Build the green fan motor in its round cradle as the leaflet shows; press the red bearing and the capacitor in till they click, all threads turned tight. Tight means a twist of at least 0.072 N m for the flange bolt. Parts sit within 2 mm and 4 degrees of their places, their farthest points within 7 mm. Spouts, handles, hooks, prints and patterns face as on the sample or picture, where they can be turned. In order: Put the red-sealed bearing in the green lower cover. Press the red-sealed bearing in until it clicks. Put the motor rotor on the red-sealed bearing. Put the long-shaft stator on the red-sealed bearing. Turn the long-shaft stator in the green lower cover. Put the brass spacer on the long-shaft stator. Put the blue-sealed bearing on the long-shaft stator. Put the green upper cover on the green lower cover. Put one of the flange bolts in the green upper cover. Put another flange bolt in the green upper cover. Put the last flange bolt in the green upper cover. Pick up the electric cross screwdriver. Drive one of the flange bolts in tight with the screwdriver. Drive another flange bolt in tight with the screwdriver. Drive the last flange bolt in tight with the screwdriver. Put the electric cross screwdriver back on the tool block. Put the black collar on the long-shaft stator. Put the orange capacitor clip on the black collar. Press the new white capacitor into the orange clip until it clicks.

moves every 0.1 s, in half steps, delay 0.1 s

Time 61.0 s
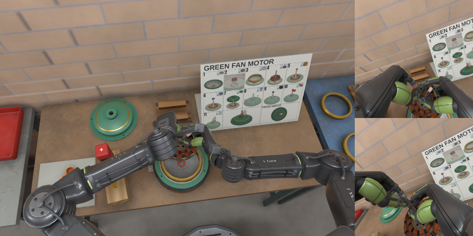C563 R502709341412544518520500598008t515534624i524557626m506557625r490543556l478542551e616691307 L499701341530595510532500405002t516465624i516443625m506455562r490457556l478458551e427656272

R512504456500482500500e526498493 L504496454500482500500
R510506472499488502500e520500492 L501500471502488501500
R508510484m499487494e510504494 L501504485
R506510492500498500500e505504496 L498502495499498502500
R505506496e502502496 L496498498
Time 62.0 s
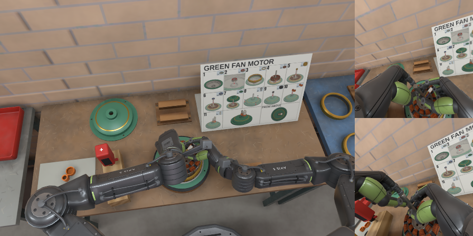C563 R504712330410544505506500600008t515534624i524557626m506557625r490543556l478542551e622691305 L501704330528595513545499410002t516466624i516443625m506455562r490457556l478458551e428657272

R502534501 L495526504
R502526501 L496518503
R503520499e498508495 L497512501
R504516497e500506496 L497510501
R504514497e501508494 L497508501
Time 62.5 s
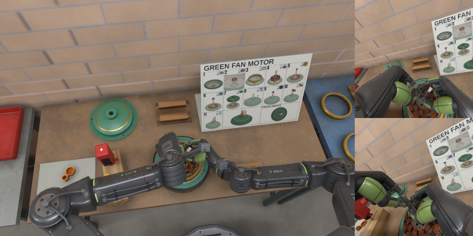C563 R504719331410544505506500600008t515534624i525557626m506557625r490543556l478542551e621695303 L500711330528595513545499411002t516466624i516443625m506455562r490457556l478458551e428661272

R504516497e499510493 L499508502
R504514497e500512491 L499506502
R505514498e500516487 L499508502
R504512497e501520485 L499506502
R505512496e501520485 L498506499
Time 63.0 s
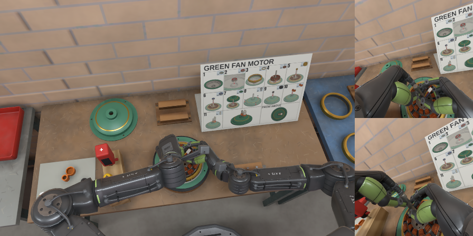C563 R503723331410544505506500600008t516534624i525557626m506557625r490543556l478542551e621698301 L500716330528595513545499411002t516466624i516443625m506455562r490457556l478458551e428663272

R505516496e500516487 L498508499
R505520496e500510491 L497512501
L496510503
L497506501
hold
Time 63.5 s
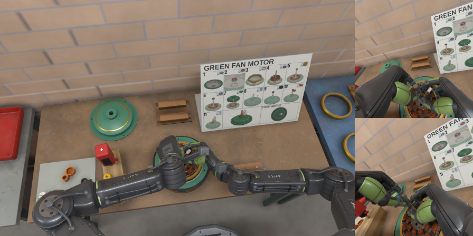C563 R504725331410544506506499600008t516535624i525558626m506557625r490543556l478542551e621701298 L500717330528595514545500410002t516466624i516443625m506455562r490457556l478458551e428665271

hold
R505512496 L498506499
R504516497t501528488i495482492m500488494 L498510499
hold
Lt501471487
hold
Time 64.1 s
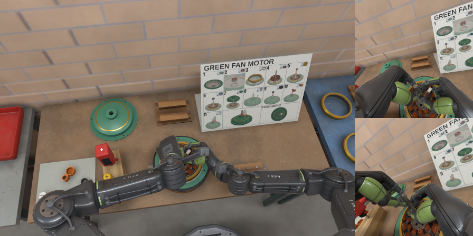C563 R504726331410543506506499600008t516535624i524558626m507557625r490543556l478542551e621702298 L500718330528595514545500411002t516466624i516443625m506455562r490457556l478458551e428665271

hold
R504506497t500515495i499491497m499494498 L499504497t500485495i503514494
R504500497t499500500i501500500m500499500 L502498496t501500500i500501500
R504498497t500498500i500502500m500502500 L502498496t500502500i500498500
R506498497t500496500i499504500m500504500 L500498496t500504500i499496500
R520498497t500493499i500508499m500508499r500499502l500499501 L488498489t500507499i499492499m500500502r500501502l500501501
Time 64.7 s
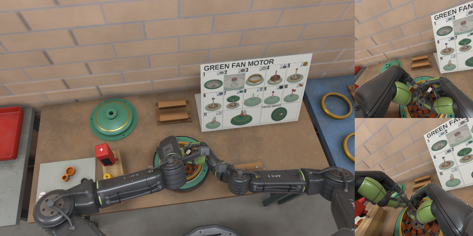C563 R504726331410544506506500600012t516532625i524559626m507558626r490543556l478542551e621701298 L500718330528595514545500411005t516468625i516442626m506455562r490457556l478458551e428665272

R534498495498498499500t499494500i500508500m500508500r500498506l501497503 L474500484i499492500m500503504r500500504l500500503e478490473
R541498495497490492500t499497500i500505500m500505500r500499504l500499504 L472500492499510497500t499503500i499495500m500500506r500501504l500501504
R539498494498484483500i500501500r500498504l501499503 L482500509496520495500m500502506l501503504
R536496487499478477500r500499505l500501504e532430535 L492504523494528495500t499499500m500500507r500503504l501502504
R527496474499476472500l501499504e521424538 L503508533493532492500t500499500r500502504l501501504
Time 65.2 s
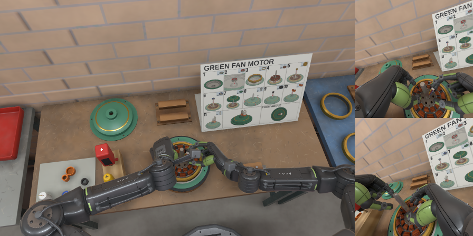C563 R512726330413550499500501600026t515526624i523567626m507567625r490541560l478540555e629695299 L495718329530595511538498408014t515474624i515433625m507456568r490458560l478460555e423662265

R510496464500476473500r500501503l501499504e498432538 L507518531491534491500m500499504r500501505
R488496458501474471500r500500502e474440541 L508524524493534492500r500500502
R476498456501474471500r500500501e458446541 L505532516492534494500r500500502
R472500458503474472500e450446539 L503534511490534493500
R474504464504476475500 L502532505492530494500
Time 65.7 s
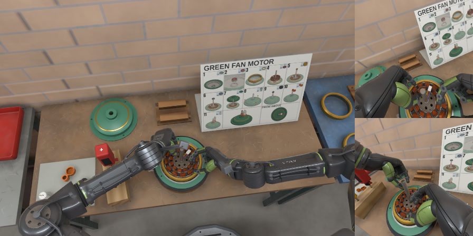C563 R513726320431570482478503597025t515527624i524567625m507567625r490540566l479539559e627678310 L496723336539592493508489401013t515473624i515433625m507457574r490460565l479461559e423661265

R477506470505480478500 L504528502494526495500
R486510479504486484500 L503522499495518497500
R492512489503490490500 L503516499498512499500
R498514495 L504512497
R502510496 L504510497
